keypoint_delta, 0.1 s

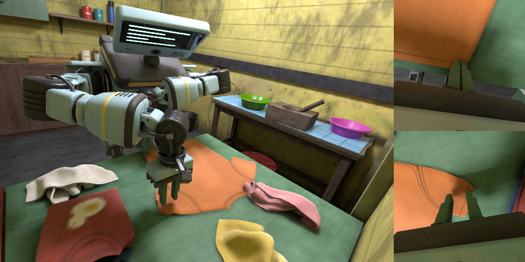R -31 387 403, 1 100 0, -76 1 -64, 26. L -154 402 657, 0 100 0, -76 0 -65, 2. Base. Camera 1203, 5 41 91, 99 -12 0

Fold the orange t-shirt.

R501508500508500505493500493 L500500500504500503497500497
